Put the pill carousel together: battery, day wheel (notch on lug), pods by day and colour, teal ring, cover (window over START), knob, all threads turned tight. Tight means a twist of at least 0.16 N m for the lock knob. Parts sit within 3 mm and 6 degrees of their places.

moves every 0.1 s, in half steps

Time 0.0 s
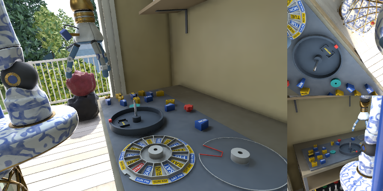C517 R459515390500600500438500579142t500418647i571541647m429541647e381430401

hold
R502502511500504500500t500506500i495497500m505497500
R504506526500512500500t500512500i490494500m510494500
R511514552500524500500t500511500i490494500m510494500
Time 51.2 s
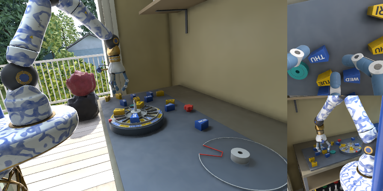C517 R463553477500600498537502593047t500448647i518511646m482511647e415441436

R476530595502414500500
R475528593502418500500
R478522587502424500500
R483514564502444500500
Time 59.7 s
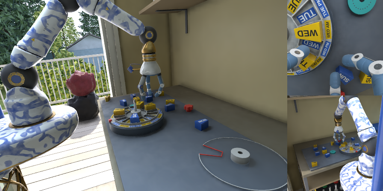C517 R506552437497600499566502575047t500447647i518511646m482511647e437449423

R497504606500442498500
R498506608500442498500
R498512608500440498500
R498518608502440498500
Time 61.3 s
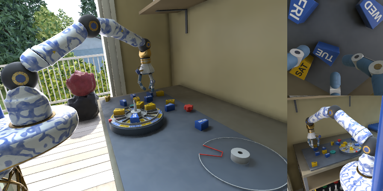C517 R503562499500600500455500589047t500447647i518511646m482511647e445472448

R500522500
R500528500
R500526498
R500514498
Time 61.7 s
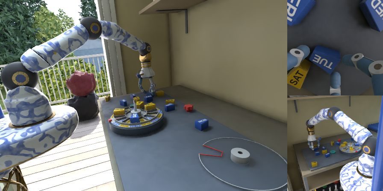C517 R503568499500600500455500589047t500447647i518511646m482511647e446474449

hold
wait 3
Rt500508500i494496500m507496500
R500500500
Rm505497500
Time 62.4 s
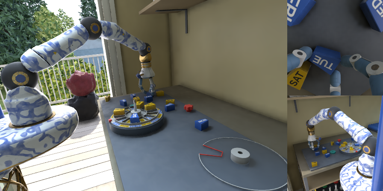C517 R503567499500600500455500589040t500452647i516509647m485509647e446474449

Rt500504500i496497500m503498500
Rt500506499i494496499m504496498
Rt500507499i493495499m505495498
Rt500509498i493494498m505494497
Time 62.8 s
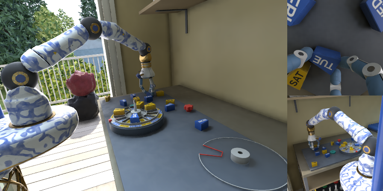C517 R503568499500600500455500589034t500453647i511508648m488508647e446474449

Rt500510498i495494496m505494496
Rt500511498i498494496m505493496
hold
hold
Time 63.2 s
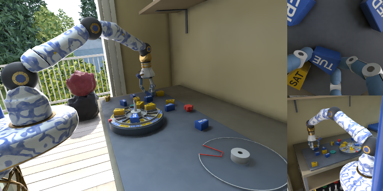C517 R503568499500600500455500589032t500454646i510507647m489507646e446474449

hold
R500492500
R498484498
R495472485500502500500
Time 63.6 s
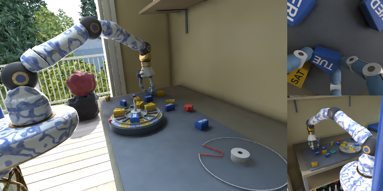C517 R503566499500600500455500589032t500454646i511507646m489507646e446473449

R490460465500504500500
R480446436500508500500
R471438409500510500500e457414447
R467440394498510500500
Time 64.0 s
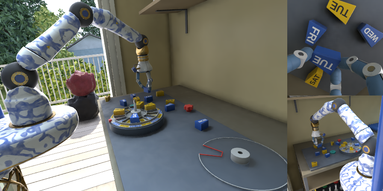C517 R499555486500600500460500592031t500454646i510507646m491507646e439459440

R466448390498512502500
R466462388498512502500
R466476388498512502500
R466488390498512502500
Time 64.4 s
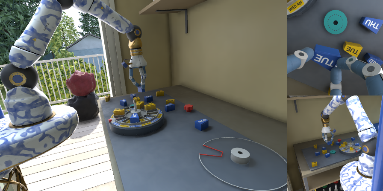C517 R492546461501600500468501595029t500455646i510506646m492507645e428444426

R466496390498512502500
R467504392498512502500
R469510401498512502500
R478518425498508502500
